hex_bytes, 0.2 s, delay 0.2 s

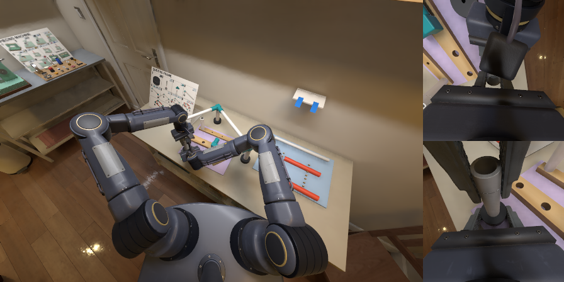R -150 746 472, -35 64 69, 89 0 45, 55. L -152 673 476, 0 100 0, -84 -1 -55, 26. Base. Camera 774, 0 81 59, 100 0 0

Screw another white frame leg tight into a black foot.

800800800800800800969800800800800801CD7A6D800800800
